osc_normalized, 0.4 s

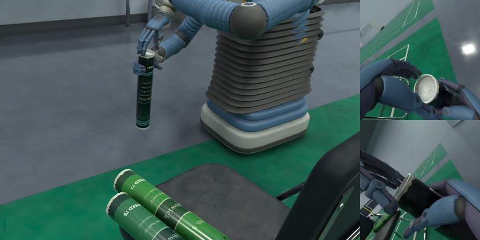R 687 -7 501, 17 98 7, 98 -17 -4, 57, tips 9 9 146, 21 84 141, 7 78 142, -10 81 138. L 679 -39 572, 10 -7 -99, -91 -42 -6, 103, tips 15 8 144, 23 -109 142, 6 -109 142, -11 -123 136. Camera 1385 1251 1080, -49 -71 -50, -84 53 7

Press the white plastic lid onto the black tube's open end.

[0.000, 0.000, 0.000, 0.000, 0.000, 0.000, 0.28, 0.000, 0.000, 0.000, 0.000, 0.000, 0.000, 0.000, 0.000, 0.000, 0.000, 0.000, 0.000, -0.014, -0.008, -0.004, -0.018, 0.021, -0.013, -0.76, 0.000, 0.000, 0.000, 0.000, 0.000, 0.000, 0.000, 0.000, 0.000, 0.000, 0.000, 0.000]
